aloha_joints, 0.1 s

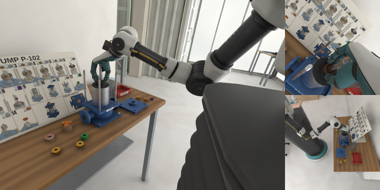R joints 14 29 99 20 -74 16, 515 -405 190, 3 0 -100, 98 -20 3, 24, tips 15 28 124, 24 66 125, 6 67 125, -10 41 57, -21 41 51. Torso joints 426. Base. Camera 218 204 435, 15 -90 -42, -97 -21 10
[0.248, 0.505, 1.721, 0.346, -1.289, 0.274, 0.25, 0.015, 0.028, 0.124, 0.024, 0.066, 0.125, 0.006, 0.067, 0.125, -0.010, 0.041, 0.057, -0.021, 0.041, 0.051, 0.426, 0.000, 0.000, 0.000]

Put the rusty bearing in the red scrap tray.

[0.251, 0.507, 1.726, 0.348, -1.296, 0.276, 0.09, 0.017, 0.047, 0.119, 0.022, 0.057, 0.123, 0.006, 0.057, 0.122, -0.010, 0.041, 0.056, -0.021, 0.042, 0.051, 0.426, 0.000, 0.000, 0.000]
